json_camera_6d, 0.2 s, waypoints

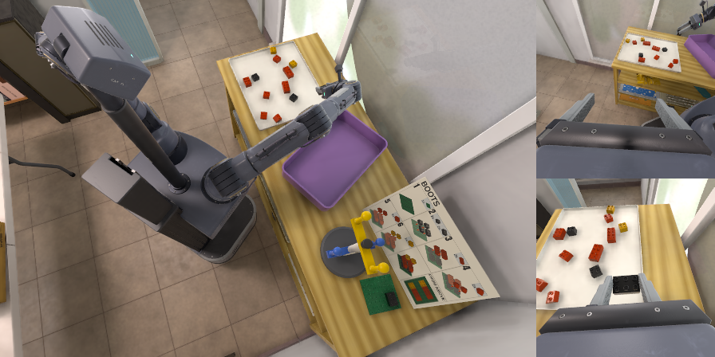R 254 -420 1263, -33 -37 87, 90 -41 17, 46. L -567 -467 1060, 66 -15 74, 52 80 -29, 110. Base. Camera 1156, 2 -35 -94
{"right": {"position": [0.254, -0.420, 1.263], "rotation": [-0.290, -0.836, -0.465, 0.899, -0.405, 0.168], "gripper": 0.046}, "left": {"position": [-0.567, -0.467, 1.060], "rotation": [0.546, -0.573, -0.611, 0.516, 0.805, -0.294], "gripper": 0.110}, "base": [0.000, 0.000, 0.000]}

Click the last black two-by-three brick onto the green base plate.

{"right": {"position": [0.264, -0.343, 1.163], "rotation": [-0.228, -0.849, -0.476, 0.931, -0.334, 0.150], "gripper": 0.036}, "left": {"position": [-0.567, -0.467, 1.059], "rotation": [0.546, -0.572, -0.612, 0.513, 0.806, -0.295], "gripper": 0.110}, "base": [0.000, 0.000, 0.000]}
